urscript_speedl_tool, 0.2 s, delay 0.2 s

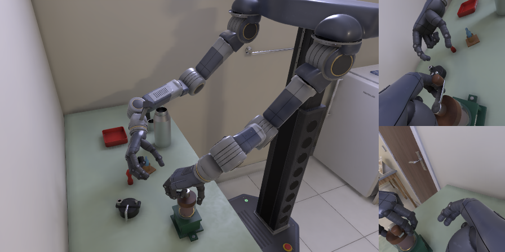R -111 580 648, 65 57 -50, -60 0 -80, 56, tips 15 11 124, 24 82 125, 6 82 125, -10 40 66, -22 39 60. L -4 604 555, 1 100 0, 93 0 -38, 67, tips 15 -6 124, 24 -88 125, 6 -88 125, -10 -40 66, -21 -39 59. Base. Camera 1575, 1 54 84, 100 -1 0

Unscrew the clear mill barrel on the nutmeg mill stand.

speedl(in_tool([0.000, 0.000, 0.000, 0.00, 0.00, 0.00]), a=5) # right
rq_move(105) # right
set_thumb([0.000, 0.000, 0.000]) # right
set_index([0.000, 0.000, 0.000]) # right
set_middle([0.000, 0.000, 0.000]) # right
set_ring([0.000, 0.000, 0.000]) # right
set_little([0.000, 0.000, 0.000]) # right
speedl(in_tool([0.001, 0.001, -0.005, 0.04, 0.01, 1.50]), a=5) # left
rq_move(107) # left
set_thumb([-0.001, -0.028, 0.000]) # left
set_index([0.000, 0.025, 0.000]) # left
set_middle([0.000, 0.024, 0.000]) # left
set_ring([0.000, 0.000, 0.000]) # left
set_little([0.000, 0.000, 0.000]) # left
set_base([0.000, 0.000, 0.00])
